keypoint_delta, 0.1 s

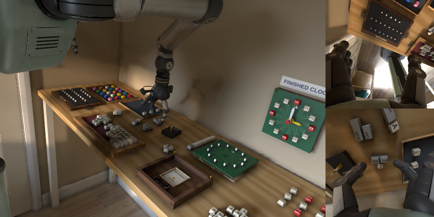R 31 450 991, -1 100 3, -54 -3 84, 60, tips 0 -40 145, 23 102 130, 0 38 147, -23 100 131. L -434 235 1158, 0 100 0, 87 0 -49, 126, tips 0 76 145, 23 -74 147, 0 -74 147, -23 -74 147. Base. Camera 1317, 5 39 92, 99 -12 0

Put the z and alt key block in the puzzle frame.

R501501501504501496499501504t500500500i500502498m500500500r500503497 L499500500 B500500500
